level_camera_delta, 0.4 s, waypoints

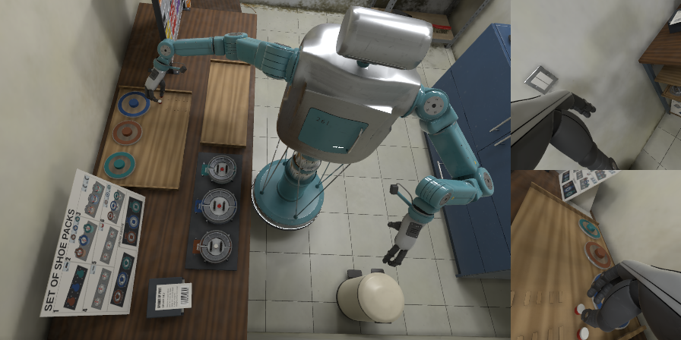R -328 1121 862, -1 100 -1, -68 -2 -73, 20, tips 15 29 124, 24 64 125, 6 64 125. L 502 906 190, 0 100 0, 27 0 96, 96, tips 15 12 123, 21 -106 124, 4 -106 125. Base. Camera 1176, 8 90 42, 100 -9 0

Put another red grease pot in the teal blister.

R500528499500500500500t500500500i500500500m500500500 B500500500
